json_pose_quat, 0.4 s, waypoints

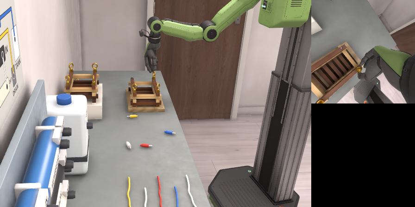R 604 -183 136, -10 55 -83, 12 -82 -56, 24, tips 15 27 124, 23 66 125, 6 66 125, -10 40 66. Base. Camera 1124 1484 784, -28 -86 -43, -96 29 5
{"arm": {"position": [0.604, -0.183, 0.136], "rotation": [0.290, -0.954, -0.073, 0.031], "gripper": 0.024, "thumb": [0.015, 0.027, 0.124], "index": [0.023, 0.066, 0.125], "middle": [0.006, 0.066, 0.125], "ring": [-0.010, 0.040, 0.066]}, "base": [0.000, 0.000, 0.000]}

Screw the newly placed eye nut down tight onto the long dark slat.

{"arm": {"position": [0.612, -0.176, 0.136], "rotation": [0.260, -0.827, -0.471, 0.165], "gripper": 0.025, "middle": [0.006, 0.067, 0.126]}, "base": [-0.001, 0.000, 0.000]}
